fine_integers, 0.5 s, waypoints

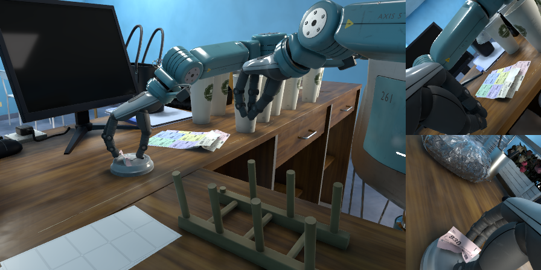R 725 -56 1001, 12 6 -99, 99 0 12, 35, tips 15 21 125, 21 70 125, 4 71 125. L 474 16 1103, 16 -30 -94, -46 82 -34, 0, tips 13 -39 125, 21 -48 125, 4 -50 125. Camera 644 596 1242, -12 -94 -30, -99 13 0
72529,-5636,100076,21846,21943,1975,3481,1479,2072,12508,2095,7043,12533,437,7063,12548,47358,1578,110262,-7579,29156,-5127,0,1338,-3881,12461,2099,-4757,12464,427,-4980,12487

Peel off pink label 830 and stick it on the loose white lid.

72332,-5593,102476,21817,21918,2013,3190,1479,2372,12409,2098,7076,12556,433,7138,12555,47354,1654,110308,-7582,29152,-5128,0,1447,-4278,12363,2118,-4883,12475,336,-5034,12552
